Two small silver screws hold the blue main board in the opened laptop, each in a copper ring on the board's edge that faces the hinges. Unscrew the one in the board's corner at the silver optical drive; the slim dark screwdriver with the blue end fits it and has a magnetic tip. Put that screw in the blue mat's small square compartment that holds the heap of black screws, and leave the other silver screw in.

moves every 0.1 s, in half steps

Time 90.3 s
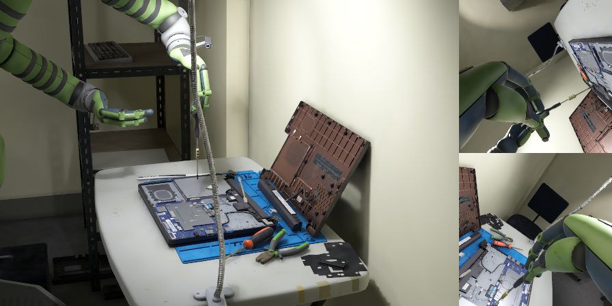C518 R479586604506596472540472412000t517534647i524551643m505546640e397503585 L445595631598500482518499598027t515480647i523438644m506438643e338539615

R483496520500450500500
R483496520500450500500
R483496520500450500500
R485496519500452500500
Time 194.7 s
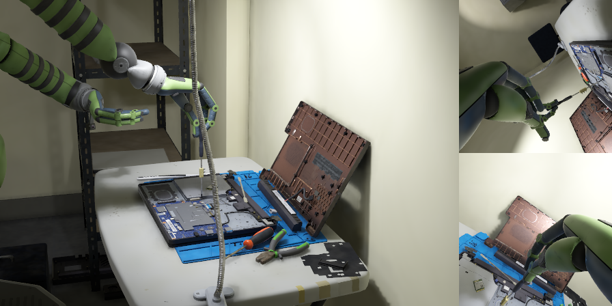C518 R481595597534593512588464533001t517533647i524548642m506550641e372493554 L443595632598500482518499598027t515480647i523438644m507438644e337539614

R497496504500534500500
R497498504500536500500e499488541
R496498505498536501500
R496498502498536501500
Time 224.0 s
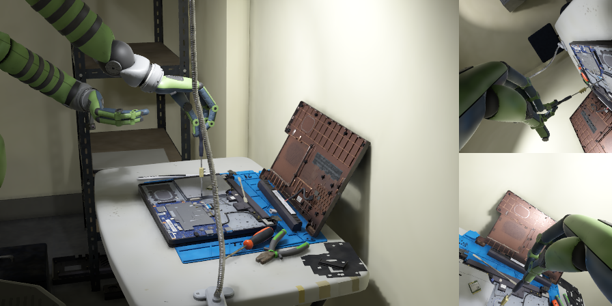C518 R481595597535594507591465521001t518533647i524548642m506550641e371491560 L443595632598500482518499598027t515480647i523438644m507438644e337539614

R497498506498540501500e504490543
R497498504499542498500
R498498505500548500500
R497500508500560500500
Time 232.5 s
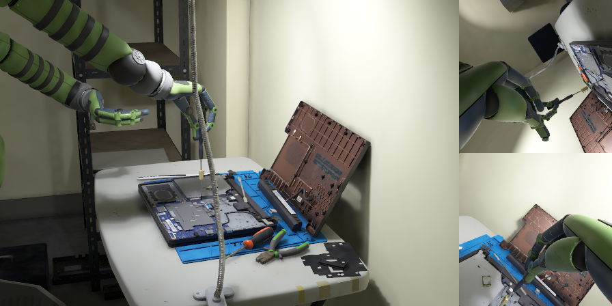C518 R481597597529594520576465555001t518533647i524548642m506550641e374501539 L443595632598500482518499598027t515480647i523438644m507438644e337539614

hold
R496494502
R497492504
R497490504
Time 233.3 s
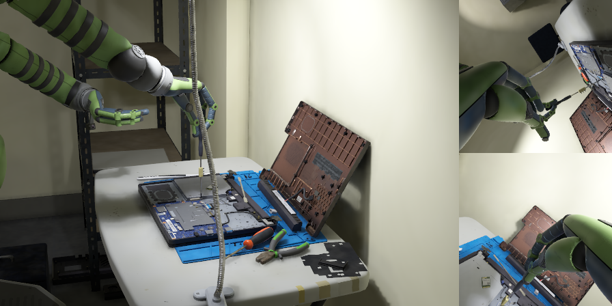C518 R481595597529594520576465555001t518533647i524548642m506550641e373500540 L443595632598500482518499598027t515480647i523438644m507438644e337539614

hold
hold
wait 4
R497498504
hold
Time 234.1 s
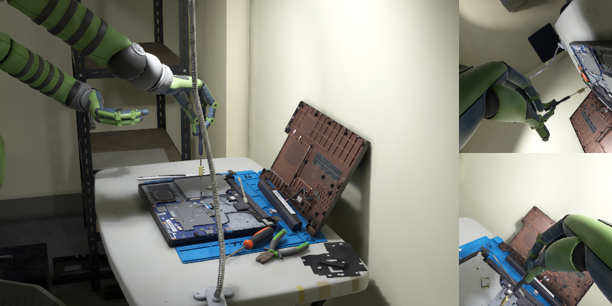C518 R481594597529594520576465555001t518533647i524548642m506550641e373499541 L443595632598500482518499598027t515480647i523438644m507438644e337539614

hold
hold
R497498504499506498500
R497498504499512498500
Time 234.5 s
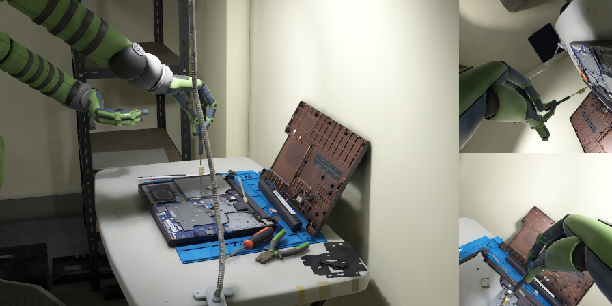C518 R481594597529594520576465555001t518533647i524548642m506550641e373500540 L443595632598500482518499598027t515480647i523438644m507438644e337539614

R496502505500516500500
R494502505500518500500
R495500503500518500500
R496498502500520500500
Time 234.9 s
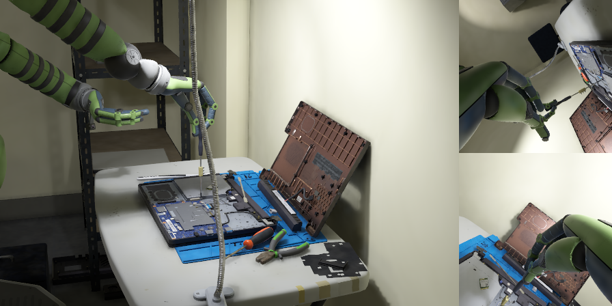C518 R481595598531594517581465547001t518533647i524548642m506550641e372497545 L443595632598500482518499598027t515480647i523438644m507438644e337539614

R498498501500520500500
R498498501500520500500
R498496501499520498500
R496498502499520498500
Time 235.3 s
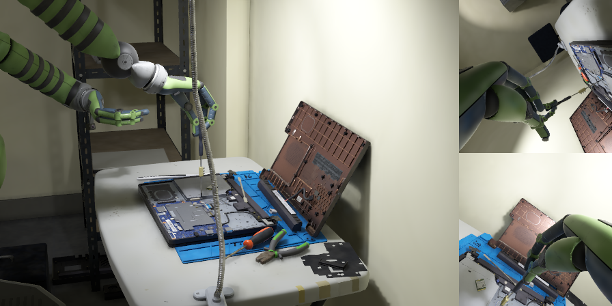C518 R481595597533594514585465538001t518533647i524548642m506550641e371494552 L443595632598500482518499598027t515480647i523438644m507438644e337539614

R497498504500520500500
R497498504500520500500e500490525
R496498502498516501500
hold
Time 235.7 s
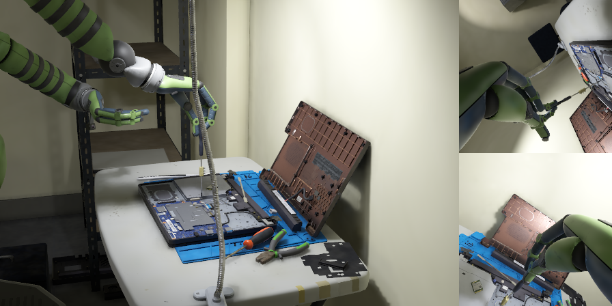C518 R481595598534594510589465529001t518533647i524548642m506550641e371492557 L443595632598500482518499598027t515480647i523438644m507438644e337539614

hold
hold
hold
hold
R499502503
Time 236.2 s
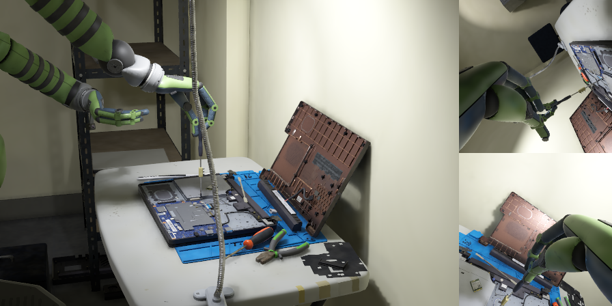C518 R481595597534594509590465528001t518533647i524548642m506550641e371491558 L443595632598500482518499598027t515480647i523438644m507438644e337539614

R499506503
R499508503
R496508502
R496506502
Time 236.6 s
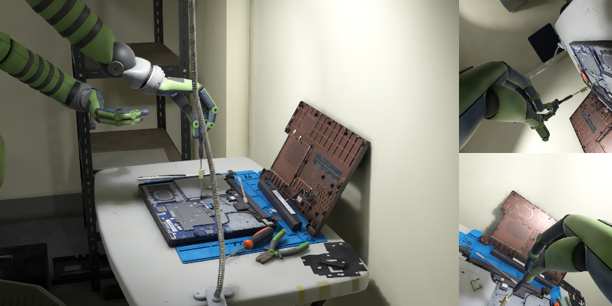C518 R481596598534594509590465528001t518533647i524548642m506550641e372492558 L443595632598500482518499598027t515480647i523438644m507438644e337539614

R496504502
R498502501
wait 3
R496498502
hold
R496496502
R498494501
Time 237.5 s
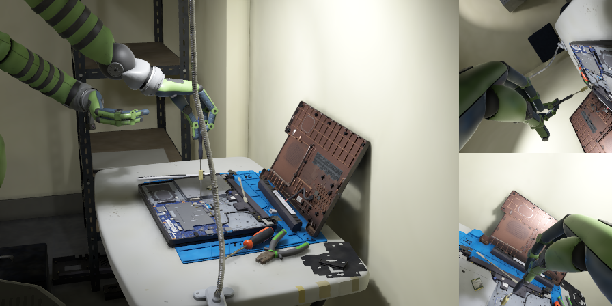C518 R481597598534594509590465528001t518533647i524548642m506550641e372492558 L443595632598500482518499598027t515480647i523438644m507438644e337539614

R498492501
R499490503
R499486503
R499486503
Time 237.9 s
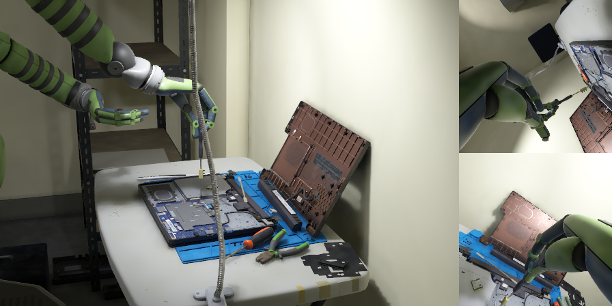C518 R481596598534594509590465528001t518533647i524548642m506550641e372492558 L443595632598500482518499598027t515480647i523438644m507438644e337539614

R498484501
hold
hold
hold
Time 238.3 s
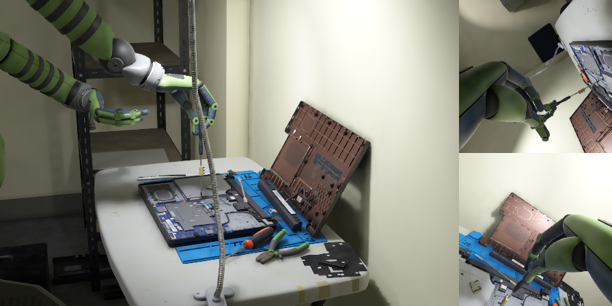C518 R481594598534594509590465528001t518533647i524548642m506550641e371491558 L443595632598500482518499598027t515480647i523438644m507438644e337539614

hold
R499476507
R507458517
R526450545500496500500
R545458573500492500500
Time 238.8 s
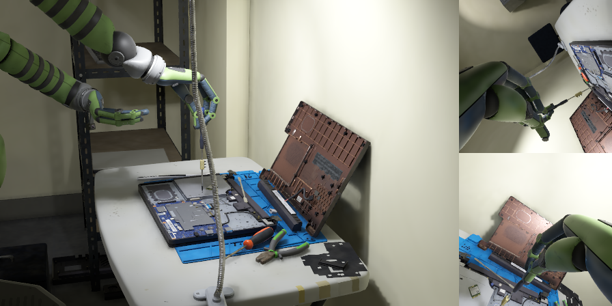C518 R482590600534594509589465528001t518533647i524548642m506550641e369490559 L443595632598500482518499598027t515480647i523438644m507438644e337539614

R561474599500488500500
R567486612500486500500
R569494615499486498500
R570496617501486497500
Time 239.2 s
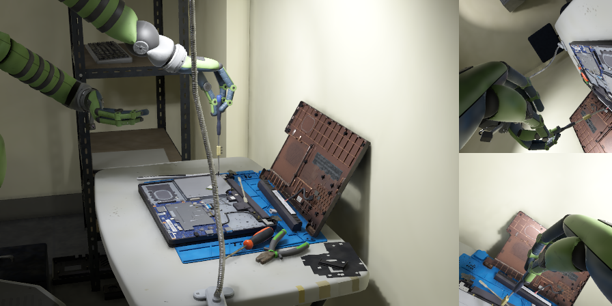C518 R491587613533594511588466533001t518533647i524548642m506550641e379492568 L443595632598500482518499598027t515480647i523438644m507438644e337539614

R570496617501486497500
R570496617502486499500
R571496619502486499500
R570498617500486500500
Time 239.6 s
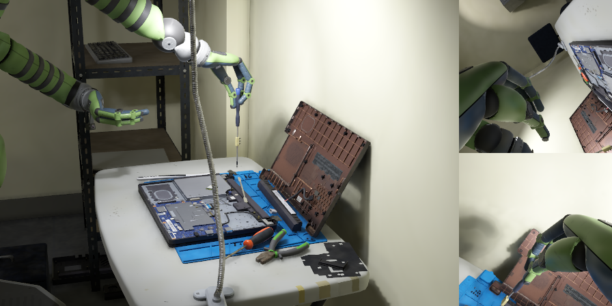C518 R504587634532594514585465541001t518533647i524548642m506550641e390498579 L443595632598500482518499598027t515480647i523438644m507438644e337539614

R565512608499488498500
R556528595499488498500
R540542567
R522550538
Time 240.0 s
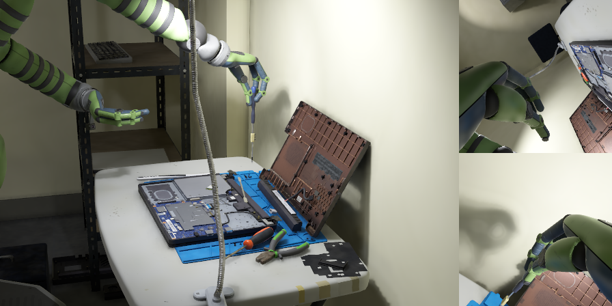C518 R513589649531594515582466546001t518533647i524548642m506550641e400506589 L443595632598500482518499598027t515480647i523438644m507438644e337539614

R508546516
R499538507
R498526501
R496518502
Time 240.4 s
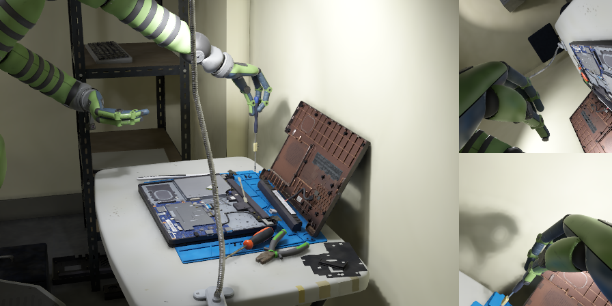C518 R515597652531594516581465547001t518533647i524548642m506550641e404510589 L443595632598500482518499598027t515480647i523438644m507438644e337539614

hold
hold
hold
hold
R496500502
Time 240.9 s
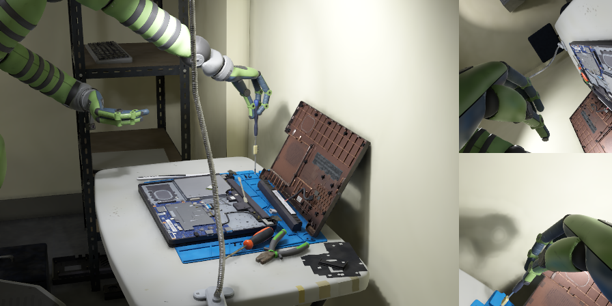C518 R515599652531594516581465547001t518533647i524548642m506550641e405510589 L443595632598500482518499598027t515480647i523438644m507438644e337539614

R496504502
R496506502
R496506502
R496504502
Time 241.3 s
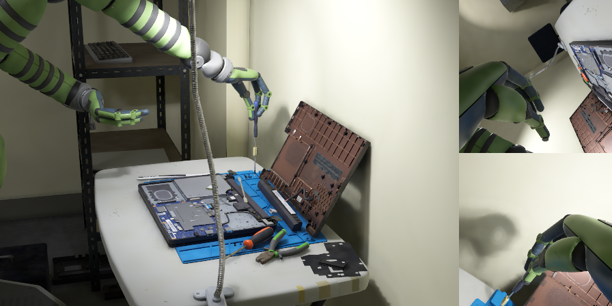C518 R515600652531594516581465547001t518533647i524548642m506550641e405511589 L443595632598500482518499598027t515480647i523438644m507438644e337539614

R498504501
R498502501
hold
R496500502
R496500505
R497500506
